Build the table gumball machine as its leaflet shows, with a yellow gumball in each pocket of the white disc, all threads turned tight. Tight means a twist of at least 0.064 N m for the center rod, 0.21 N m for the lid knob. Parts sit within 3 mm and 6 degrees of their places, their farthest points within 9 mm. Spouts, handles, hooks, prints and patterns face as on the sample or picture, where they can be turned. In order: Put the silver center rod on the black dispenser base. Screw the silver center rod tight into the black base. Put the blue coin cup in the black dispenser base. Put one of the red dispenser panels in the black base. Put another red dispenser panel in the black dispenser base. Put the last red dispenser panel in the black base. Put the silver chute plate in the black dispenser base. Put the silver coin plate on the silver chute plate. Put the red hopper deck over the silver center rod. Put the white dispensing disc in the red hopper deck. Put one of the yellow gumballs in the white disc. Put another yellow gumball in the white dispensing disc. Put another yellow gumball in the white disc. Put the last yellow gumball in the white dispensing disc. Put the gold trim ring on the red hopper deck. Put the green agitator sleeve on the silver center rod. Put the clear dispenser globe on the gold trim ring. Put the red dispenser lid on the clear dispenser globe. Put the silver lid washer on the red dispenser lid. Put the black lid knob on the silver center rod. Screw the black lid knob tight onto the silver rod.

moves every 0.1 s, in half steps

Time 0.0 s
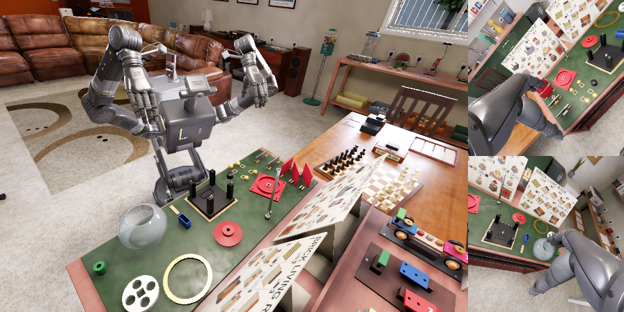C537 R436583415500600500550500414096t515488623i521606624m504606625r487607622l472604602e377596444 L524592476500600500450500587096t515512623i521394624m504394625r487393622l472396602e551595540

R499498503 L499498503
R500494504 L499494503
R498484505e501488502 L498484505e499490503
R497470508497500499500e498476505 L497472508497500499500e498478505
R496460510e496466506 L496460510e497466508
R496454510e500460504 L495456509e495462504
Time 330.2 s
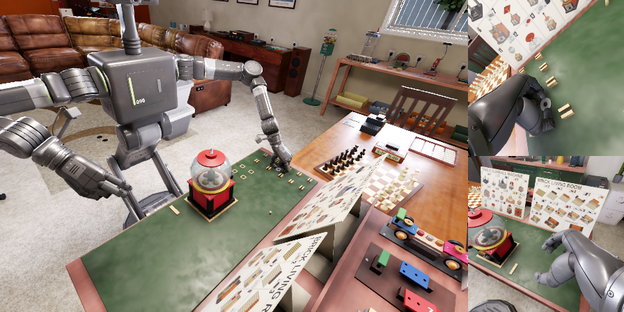C537 R429610357534584542578500438049t515515625i524579626m506579626r490540566l478539559e318573373 L565669451500600500429500571011t517472607i518436607m506456572r490460564l479461557e527580532

Lm500500497r500500497
Lm500500497l501499498
Lm500500497r500500497l500500498
hold
Lm500500497r500499498l500499498
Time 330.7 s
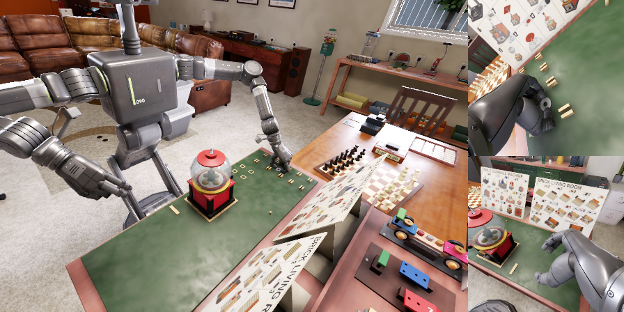C537 R429610357534584542578500438049t515515625i524579626m506579626r490540566l478539559e318573373 L565669451500600500430500571011t518472607i518436607m506456567r490460559l479460554e527580532

hold
hold
L500498500m500499498r500499499
L500496500
L500492500
L500486500
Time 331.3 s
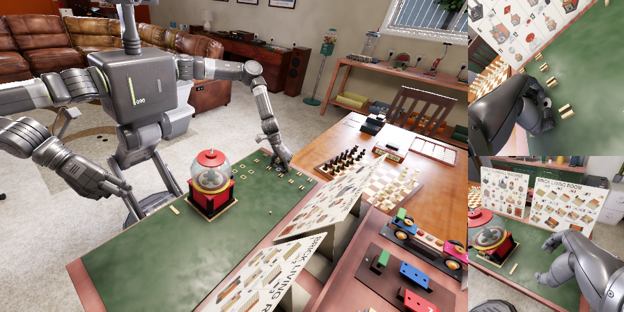C537 R429610357534584542578500438049t515515625i524579626m506579626r490540566l478539559e318573373 L565669451500600500430500571011t518472607i518435608m506455564r490459558l479459553e527579532

L498480501
L495474498
L486468493
L476460484
L461452475
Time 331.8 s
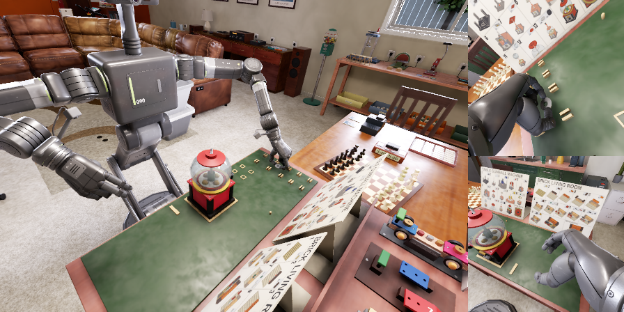C537 R429610357534584542578500438049t515515625i524579626m506579626r490540566l478539559e318573373 L562661449500600500429500571011t518472607i518435608m506455564r490459558l479459553e526577534

L448444465
L436436456e503474486
L425432451500498500500e504470474
L421428447
L419428447
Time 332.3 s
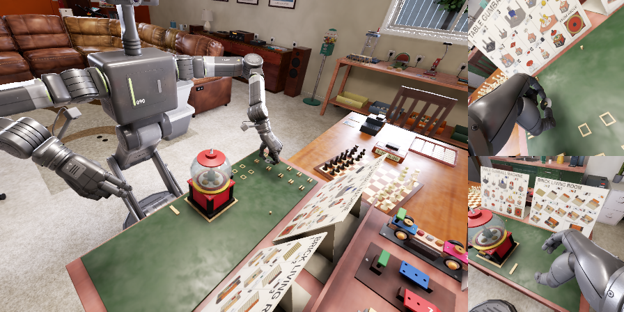C537 R429610357534584542578500438049t515515625i524579626m506579626r490540566l478539559e318573373 L546646438500600500429501570011t518472607i518435608m506455564r490459558l479459553e527571531

L418426445
L421428447501500502500
L420428445e501460441
L420428445t499497498r500499499
L419430447500498500500
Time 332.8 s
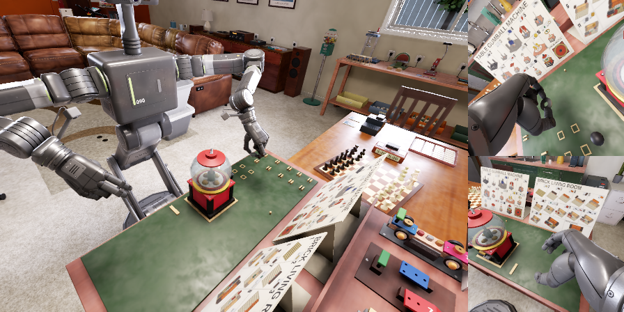C537 R429610357534584542578500438049t515515625i524579626m506579626r490540566l478539559e318573373 L528630425500600500429500570011t518472607i518435608m506455564r490458558l479459553e527563518

L419430447
L419430447e484456426
L420428445e479454424
L418430445e473456420
L418434445e469460422
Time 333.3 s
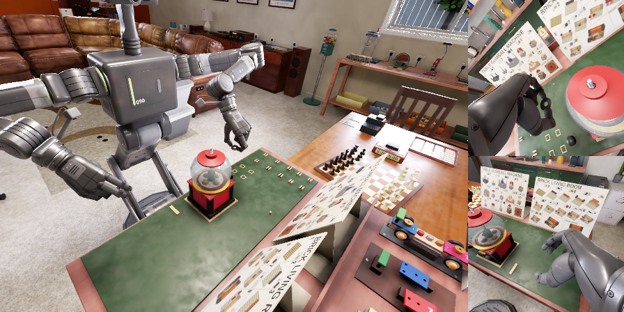C537 R429610357534584542578500438049t515515625i524579626m506579626r490540566l478539559e318573373 L506611410500600500428500569011t518472607i518435608m506455564r490458557l479459553e523553500

L422438448e464458426
L425446451
L438462461
L447476468
L465494480500498500500
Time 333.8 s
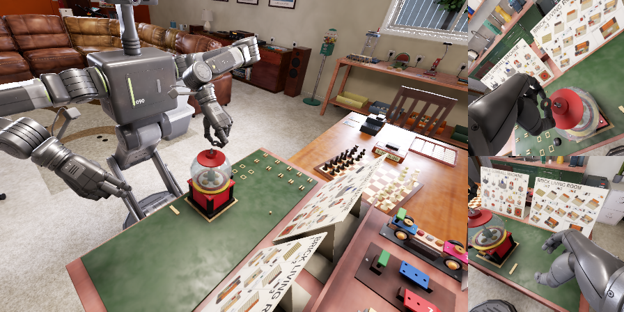C537 R429610357534584542578500438049t515515625i524579626m506579626r490540566l478539559e318573373 L490602399500600500428500569011t518472607i518435608m506455564r490458557l479459553e516546485

L477502488
L491510495
L498510501
hold
L502502504
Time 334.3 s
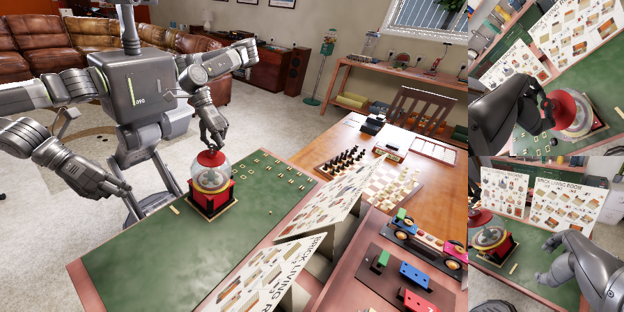C537 R429610357534584542578500438049t515515625i524579626m506579626r490540566l478539559e318573373 L488604398500600500427500569011t518472607i518435608m506455564r490458557l479459553e514546481

hold
hold
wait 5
L502498504496500502500
L502500506492500506500
L502504506490500507500
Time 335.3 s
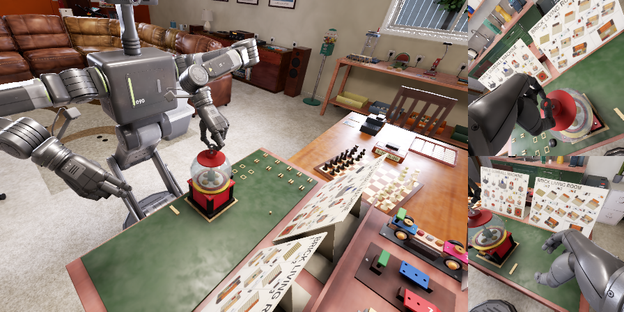C537 R429610357534584542578500438049t515515625i524579626m506579626r490540566l478539559e318573373 L488604398499600498427501569011t518472607i518435608m506455564r490458557l479459553e515547482

L502508504
L501510502
L499510503
L499510503
L499510503e500498500
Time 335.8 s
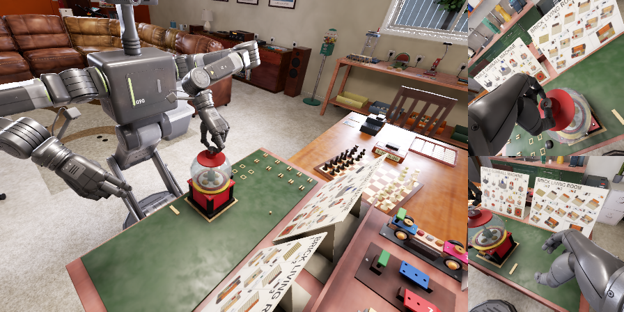C537 R429610357534584542578500438049t515515625i524579626m506579626r490540566l478539559e318573373 L488606398497600495427501569011t518472607i518435608m506455564r490458557l479459553e516549483

L501510502
L501508502
L501510502
L501510502
L502508504t498497499
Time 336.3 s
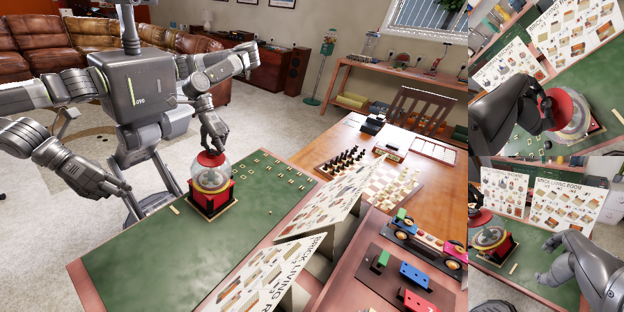C537 R429610357534584542578500438049t515515625i524579626m506579626r490540566l478539559e318573373 L488609398497600495427501569011t518472607i518435608m506455564r490458557l479459553e516550483

L502504504
hold
hold
Lt500499499i500503499
L502496504t501500500i500501500
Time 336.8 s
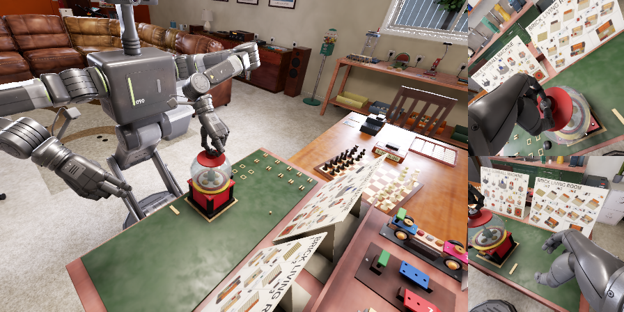C537 R429610357534584542578500438049t515515625i524579626m506579626r490540566l478539559e318573373 L488610398497600495427501569011t516472607i518436608m506455564r490458557l479459553e516550483

Lt500501500i500499500
Lt499502500i500498500
L499498503t499503500i500497500
Lt499505500i499494500m500501504r500501504l500501502
L499492503t500504500m500501507
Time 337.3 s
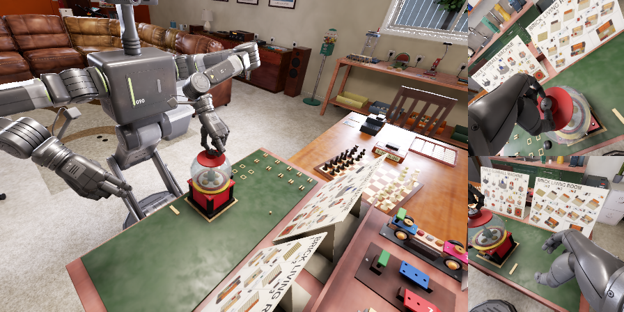C537 R429610357534584542578500438049t515515625i524579626m506579626r490540566l478539559e318573373 L488610398497600495427501569017t516476607i517432608m506456565r490458558l479459553e516550483

L501484502m500501507l500501505
L502472504m500500505r500500502
L502466506m500500503r500500502l501501504
L511474515500498500500m500500502r500500502l500500502
L517490525500496500500r500500502
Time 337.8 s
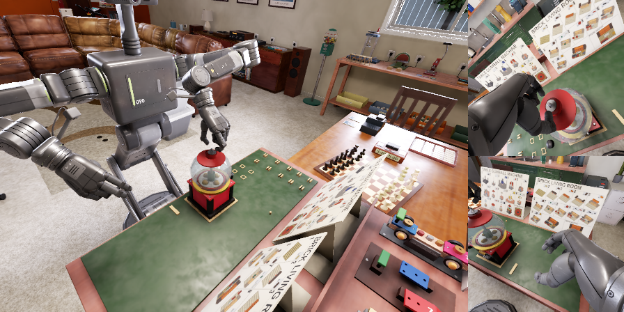C537 R429610357534584542578500438049t515515625i524579626m506579626r490540566l478539559e318573373 L489604399497600495427501568020t516478607i517429608m506457573r490459563l479461559e516548485

L522506532500496500500m500500501r500500502l500500501
L519514529
L512512519500498500500r500501501
Lr500501501
hold
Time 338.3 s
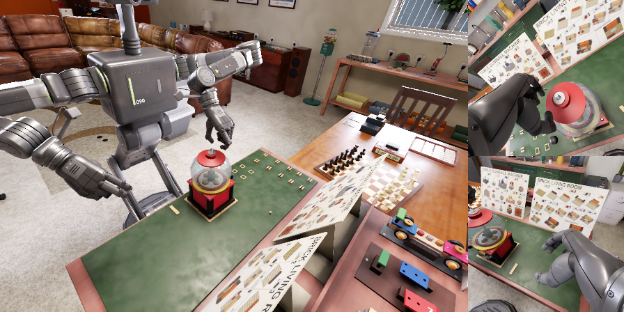C537 R429610357534584542578500438049t515515625i524579626m506579626r490540566l478539559e318573373 L492607404497600495426501567020t516478607i517429608m506457574r490459565l478461560e519549489

hold
hold
Lt501500501i500499502
Lt501505508i498492510
Lt503517516i498479516
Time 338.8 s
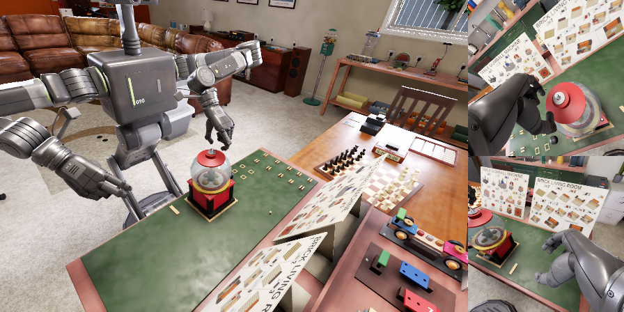C537 R429610357534584542578500438049t515515625i524579626m506579626r490540566l478539559e318573373 L492607404497600495426501567027t517481613i515423616m506457574r490460566l478461560e519549489

Lt499528515i499473513
Lt500527507i501480505
Lt497517499i501490499
Lt498507498i500495498
hold
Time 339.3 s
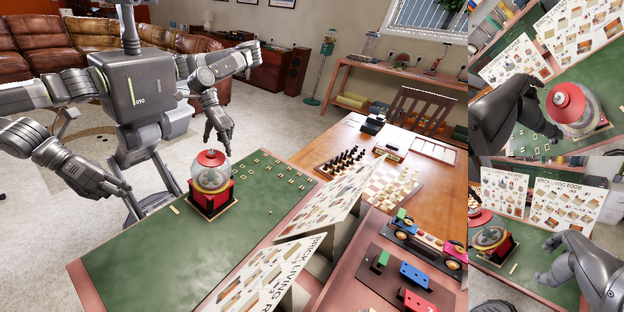C537 R429610357534584542578500438049t515515625i524579626m506579626r490540566l478539559e318573373 L492606404497600495426501567070t516511623i515396624m506457574r490460566l478461560e519549489

Li500498500
hold
hold
hold
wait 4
L507500510t500491502i500508502e501494508
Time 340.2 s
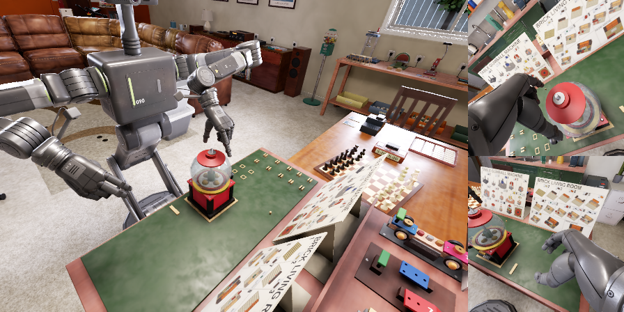C537 R429610357534584542578500438049t515515625i524579626m506579626r490540566l478539559e318573373 L492607404497600495426501567071t515512623i515395624m506457574r490460566l478461560e519549489

L514504518500498500500t500486502i500513502
L521512530502496499500t500485501i500515501
L525524539502494499500t500489500i500511500
L532538550502492499500t500490500i500510500
L535552557502490499500t500498500i500503500
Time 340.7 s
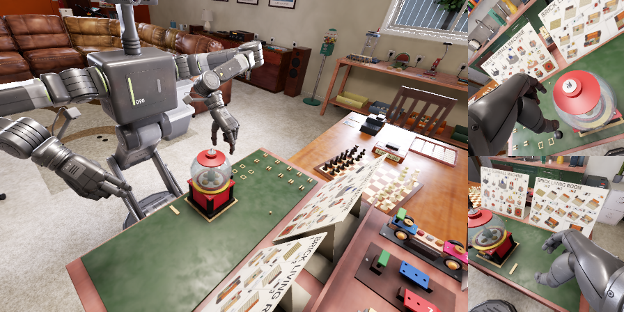C537 R429610357534584542578500438049t515515625i524579626m506579626r490540566l478539559e318572373 L498612412498600496423501563041t515492625i515415626m506457574r490460566l478461560e522551496

L535566561502490499500t500493500i500507500m500500498r500500498l501500498e521532543
L530578561502490499500t500497500i500503500m500500501r500500501l501500500e516532537
L522588558504490498500m500500501r500500501
L516598554504488498500t500499500i500502500m500500501l500500501
L514596548502488499500t500495499i500507499m500500497r500500498l500499498
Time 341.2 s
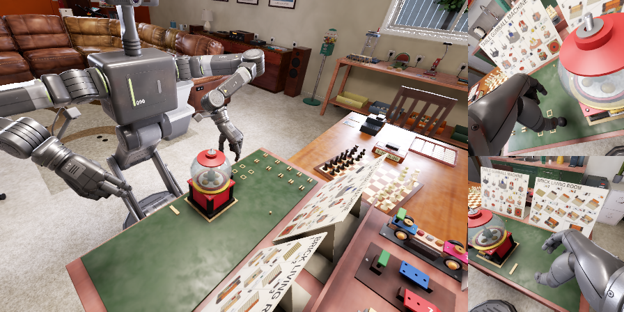C537 R429610357534584542578500438049t515515625i524579626m506579626r490540566l478539559e318573373 L504633426499600498417500556035t515488625i515420626m506457574r490460566l479461560e526560504

L511596545502490499500t500501500i500500499m500500499r499500500l499500500
L509588537502492499500t500501500i500497500m500500501r500500501l500500501e503550503
L506578530502494499500r500500501l500500501e502540499
L505562522502494499500m500500501e501532497
L503550516e502528499
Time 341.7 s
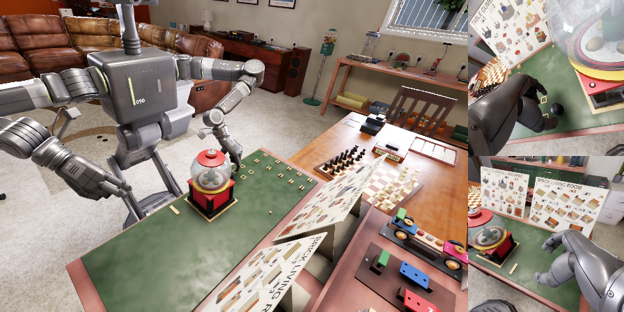C537 R429610357534584542578500438049t515515625i524579626m506579626r490540566l478539559e318573373 L506653433500600500414500550035t515488625i515419625m506457574r490460566l478461560e527572505

L501530508
L502516504
L501506502
hold
hold
hold
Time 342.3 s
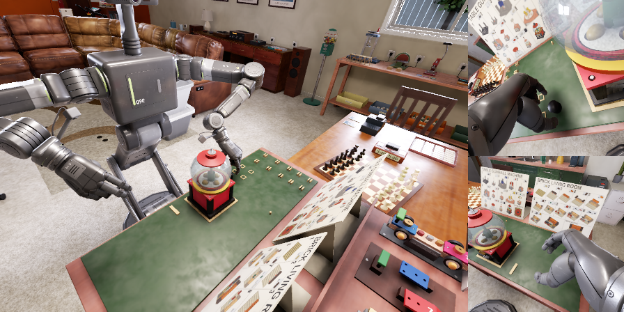C537 R429610357534584542578500438049t515515625i524579626m506579626r490540566l478539559e318573373 L506656434500600500414500550035t515488625i515419625m506457574r490460566l478461560e527575505

L501506502t500495500i500505500
L502514504
L502524504t500495500i500505500
L501530502t500496500i500505500
L501528502t500496500i500505500
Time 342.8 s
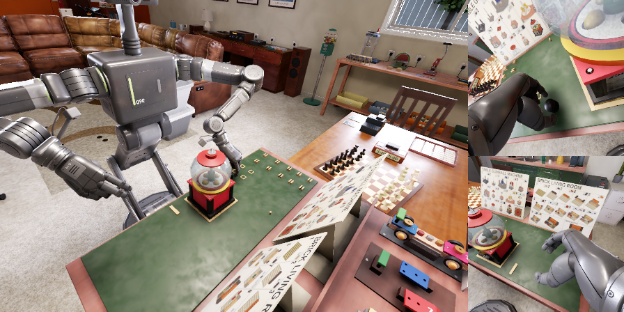C537 R429610357534584542578500438049t515515625i524579626m506579626r490540566l478539559e318573373 L506660434500600500414500550027t515482625i515425625m506457574r490460566l478461560e527578504

L501522502t500496500i500505500
Lt500496500i500505500
Lt500495500i500505500
Lt500495500i500505500
Lt500495500i500505500
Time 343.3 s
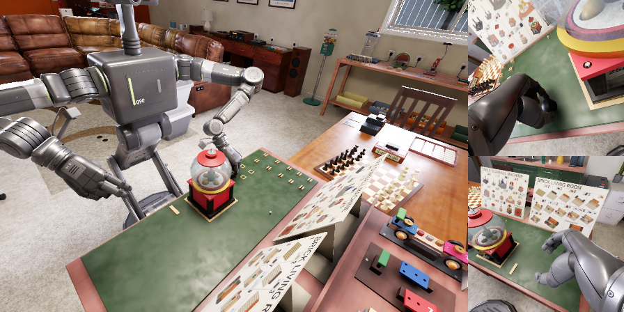C537 R429610357534584542578500438049t515515625i524579626m506579626r490540566l478539559e318573373 L506663434500600500414500550016t515476625i515433626m506457574r490460566l478461560e527580504

L501500502t500495500i500503500
Lt500494498i500506498m500500499
Lt500488497i501513496m500500497r500500497l501500497
Lt501483495i502518494
Lm500500497r500500497
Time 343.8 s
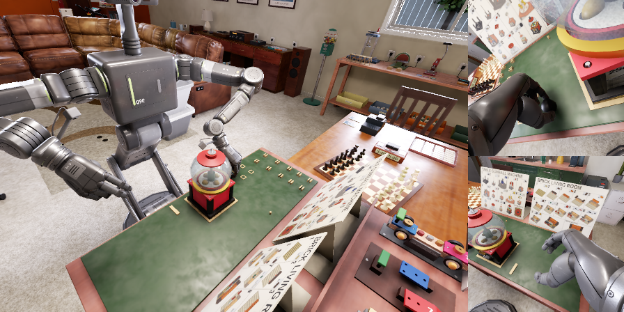C537 R429610357534584542578500438049t515515625i524579626m506579626r490540566l478539559e318573373 L506664434500600500414500550013t515474624i515435625m506457572r490460563l479461557e527580504

L501496502t502482495i503517495m500500497r500500497l501500498
L501492502m500500497r500500497l500500498
L501484502m500500497r500500497l500500498
L501476502m500500497r500500497l500500498e501482502
L500462500500498500500e499476498
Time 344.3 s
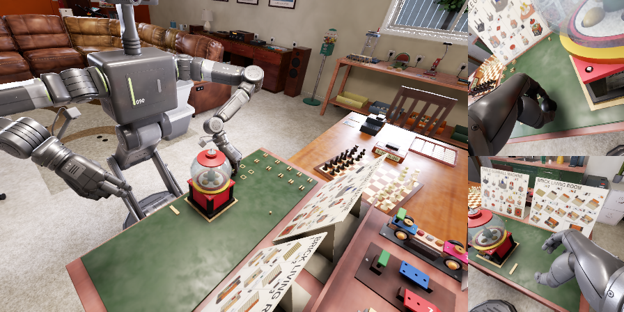C537 R429610357534584542578500438049t515515625i524579626m506579626r490540566l478539559e318573373 L506660434500600500414500550013t515473624i516435625m506456567r490460559l479461554e527578504

L497448497m500500497r500499498l500499498e503464501
L494432492500496500500e501460497
L491416484500494500500e499454492
L487404479500490500500m500499498r499499499l500499499e496448484
L483394475500488500500e493442477
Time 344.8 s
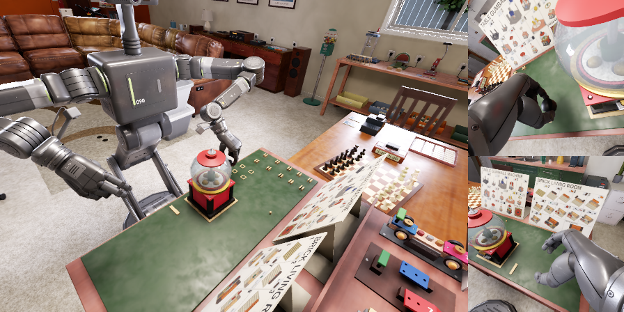C537 R429610357534584542578500438049t515515625i524579626m506579626r490540566l478539559e318573373 L504642430500600500411500545013t515473624i516435625m506456564r490459557l478459552e526568503

Re500500500 L481388471500488500500e488438471
L478386468500488500500r500499499l500499499e482436467
L477384462500488500500
L473392457500488500500
L469396448500488500500
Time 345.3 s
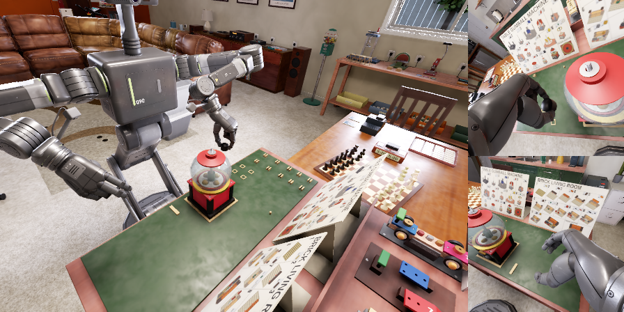C537 R429610357534584542578500438049t515515625i524579626m506579626r490540566l478539559e318573373 L498614421500600500407500536013t515473624i516435625m506455563r490458556l478458551e522554494

L466402440500486500500
L466412434500486500500e453454431
L468424429500488500500e449458430
L471444432500490500500e451470436
L477464440500492500500e456484443
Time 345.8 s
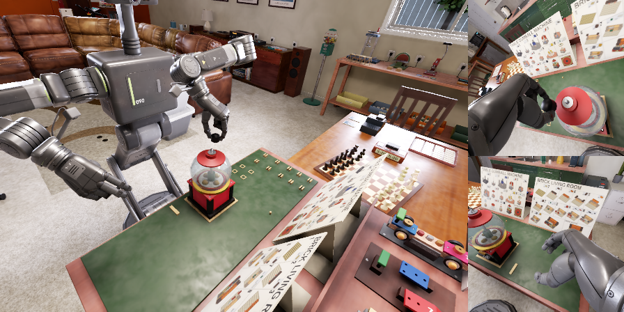C537 R429610357534584542578500438049t515515625i524579626m506579626r490540566l478539559e318572373 L490596404500600500403500526013t515473624i516435625m506455563r490458556l478458551e511543478

L483484455498494501500e466494456
L491500469498496501500
L497508482t503483496r500499500
L500512494500498500500
L500510500
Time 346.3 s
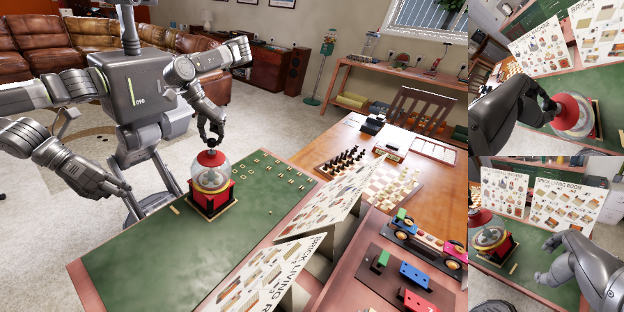C537 R429610357534584542578500438049t515515625i524579626m506579626r490540566l478539559e318573373 L488597398500600500403500523013t516473624i516435625m506455563r490457556l478458551e506544471

hold
hold
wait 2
L502500504497500499500
L502502504497500497500
L499506503
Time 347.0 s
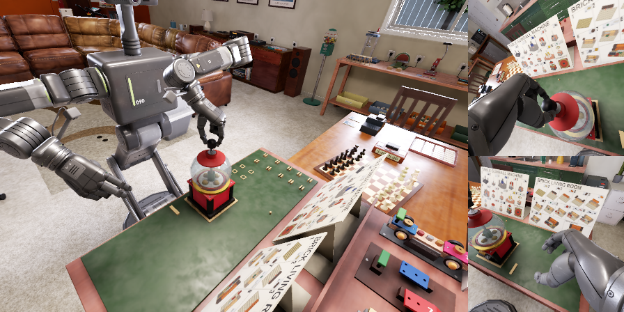C537 R429610357534584542578500438049t515515625i524579626m506579626r490540566l478539559e318573373 L488598398500600499403501523013t516473624i516435625m506455563r490457556l478458551e506544471

L499508503
L499510503
L501510502
L501510502
L501510502
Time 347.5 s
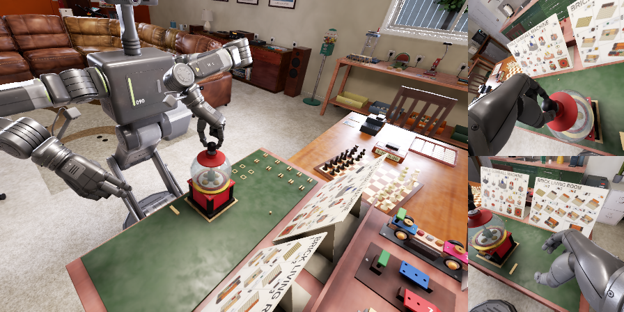C537 R429610357534584542578500438049t515515625i524579626m506579626r490540566l478539559e318573373 L488601398501600499403501523013t516473624i516435625m506455563r490457556l478458551e507546470

L500510504
L500510504
hold
L501502502
L501498502
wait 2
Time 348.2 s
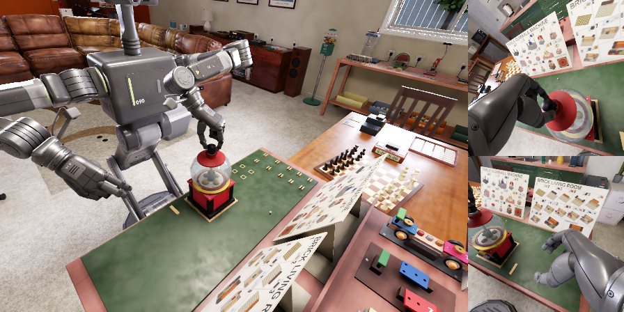C537 R429610357534584542578500438049t515515625i524579626m506579626r490540566l478539559e318573373 L488603398501600499403501523013t516473624i516435625m506455563r490457556l478458551e507547470

hold
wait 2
L500498504501514502500t502482494i503518494
L500498504501528502500t502481494i503519494
L500498504501538502500i503520493
L499498503501544502500i502520493
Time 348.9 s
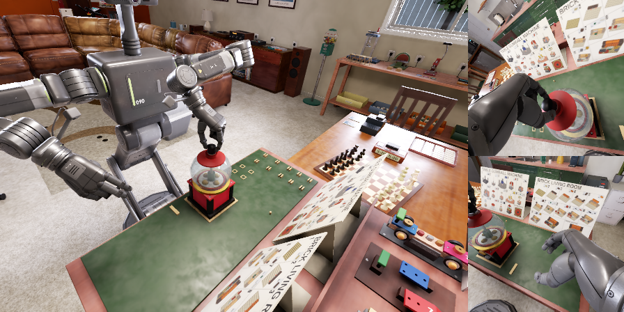C537 R429610357534584542578500438049t515515625i524579626m506579626r490540566l478539559e318573373 L488603398500600499407500538013t517473624i516434625m506455563r490457556l478458551e510547473

L499498503500568500500
L500498504500594500500e546518567
L500498504500610500500
L500498504500614500500
L500500504498610501500e536542559
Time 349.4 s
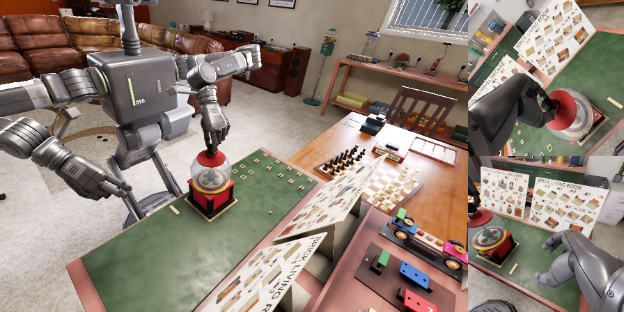C537 R429610357534584542578500438049t515515625i524579626m506579626r490540566l478539559e318573373 L488603398500600501458499591013t518473624i515434625m506455563r490457556l478458551e520553488

L500500504498604501500t498482494
L502498504498600501500
L502498504501598502500
L502498504501598502500e503566481
L502498504501602502500
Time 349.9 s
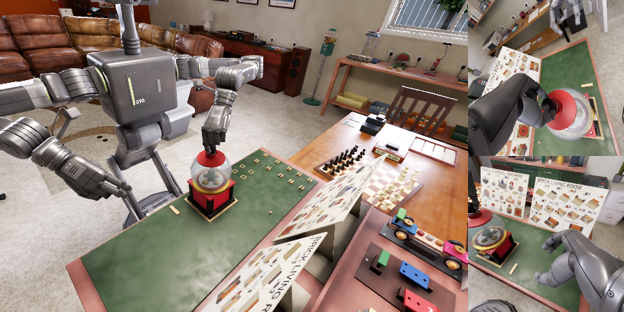C537 R429610357534584542578500438049t515515625i524579626m506579626r490540566l478539559e318573373 L488603398500600500540500592013t517473624i515434625m506455563r490457556l478458551e523564492

L502500504501608502500
L502498504500612500500
L501500502500616500500
L501500502500616500500e443494400
L501498502500604500500
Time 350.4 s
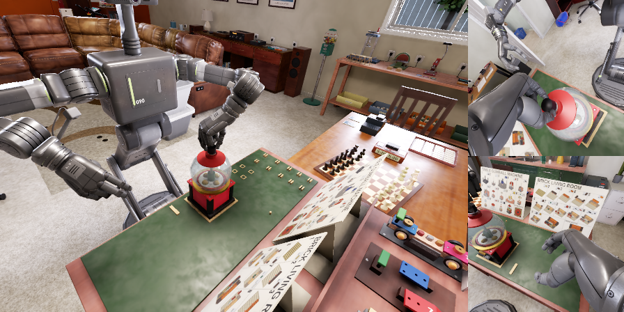C537 R429610357534584542578500438049t515515625i524579626m506579626r490540566l478539559e318573373 L488603398500600500598500522013t517473624i515435625m506455563r490457556l478458551e516572474

L501498502500564500500
Lt498481494
hold
hold
Lt498483495i503518494
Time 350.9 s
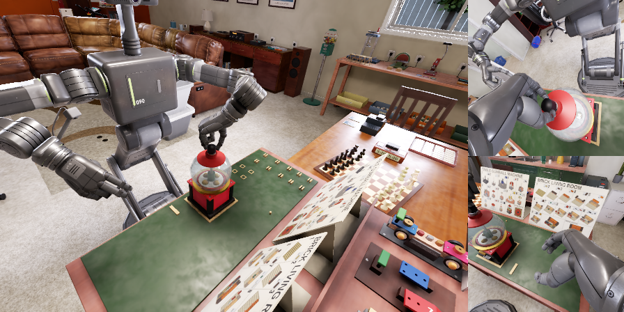C537 R429610357534584542578500438049t515515625i524579626m506579626r490540566l478539559e318573373 L488603398499600499600501494013t516473624i515435625m506455563r490457556l478458551e511571467

L501498502502494499500t499492498i501508498
L501498502502484499500t501500500i500499500
L501498502500466500500t500501500
L502498504499434498500t500502500i500499500e542502563
L502498504500402500500t500502500i500498500
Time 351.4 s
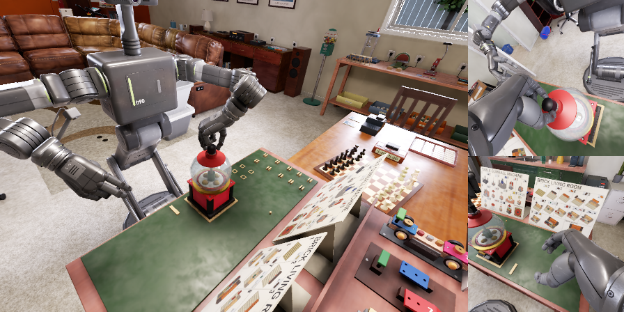C537 R429610356534584542578500438049t515515625i524579626m506579626r490540566l478539559e318573373 L488603398500600500599500517016t516475624i515433625m506455563r490457556l478458551e515571473

L500498506500384500500e553486599
L498498505498382501500
L497496503498388501500e527450573
L499498503498396501500
L499496503498400501500m500500501r500500501l500500501e502432536
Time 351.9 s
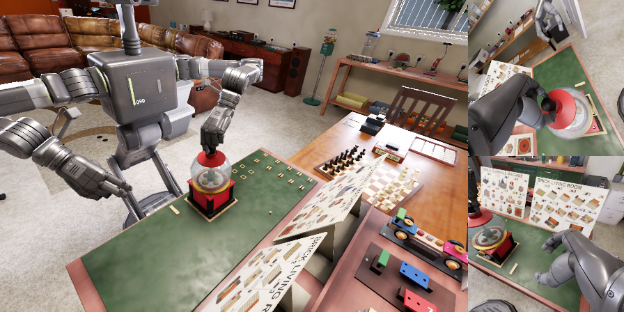C537 R429610357534584542578500438049t515515625i524579626m506579626r490540566l478539559e318573373 L488603398501600500545499590018t516476624i515430625m506455563r490457556l478458551e523563492

L499496503498404501500t499500500i500499500m500501505r500501502l501502503
L499496503499406503500t499501500m500502507r500502506l501503504e483434496
L501498502499402503500m500501507r500501504l500501503
L501498502500396500500m500500505l500500502e464440456
L501498502500390500500m500500502r500500502l500500502
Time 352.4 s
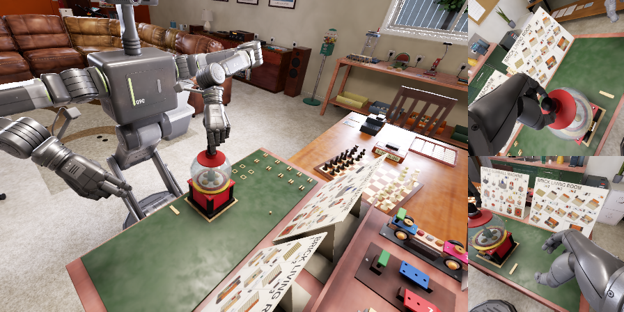C537 R429610357534584542578500438049t515515625i524579626m506579626r490540566l478539559e318573373 L488603398500600500473500596019t516477624i515429625m507457571r490459561l478460555e519548490

L500498500500384500500m500500502e443452422
L500498500500378500500r500500502l500500502
L501498502500376500500m500499502r500500502
L500498504500376500500r500500502l501500502e429494408
L500498504503376501500e427500414
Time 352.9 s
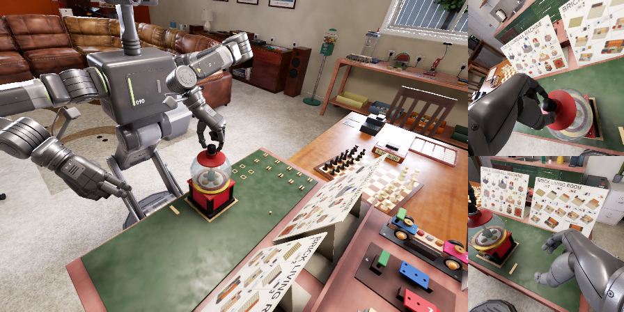C537 R429610357534584542578500438049t515515625i524579626m506579626r490540566l478539559e318573373 L488603398500600499405500531019t516477624i515429625m507457573r490459564l478460558e505542471

L499498503503376501500r500501501
L499500503501378502500r500501501l500501501
L500502504502378499500e436526436
L500500504503378501500e423500446
L499496503500402500500e431488460
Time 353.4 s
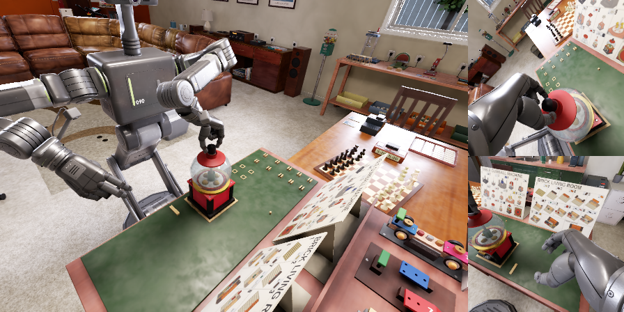C537 R429610357534584542578500438049t515515625i524579626m506579626r490540566l478539559e318573373 L488603398500600501432500427019t516477624i515429625m507456574r490460566l478461560e489545454

L498494501497446499500
hold
hold
hold
L502498504500504500500t499498500i500503500
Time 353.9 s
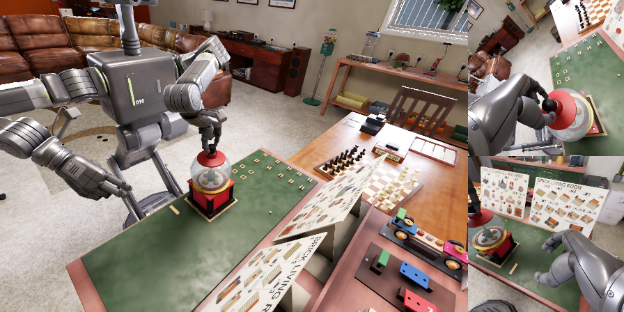C537 R429610357534584542578500438049t515515625i524579626m506579626r490540566l478539559e318573373 L488603398500600500451500413019t516477624i515429625m507456574r490460566l478461560e485544452

L501498502500506500500t499496500i500505500
L499498503500508500500i500505500
L499498503500518500500t500496500i500505500e508504503
L500498504501550502500t500496500i500501500e533510516
L502500504501586502500t500495499i501508498e558520530
